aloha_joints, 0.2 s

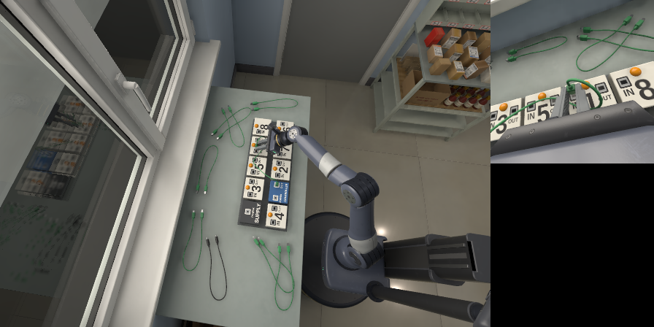R joints 49 42 61 44 53 -70, 577 -405 867, 72 1 -69, 2 -100 0, 15. Torso joints 277. Base. Camera 552 127 1935, 6 -37 -93, -99 -16 -1
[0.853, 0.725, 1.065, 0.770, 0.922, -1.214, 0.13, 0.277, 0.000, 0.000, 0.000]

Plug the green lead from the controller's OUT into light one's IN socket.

[0.852, 0.731, 1.080, 0.778, 0.906, -1.230, 0.00, 0.277, 0.000, 0.000, 0.000]
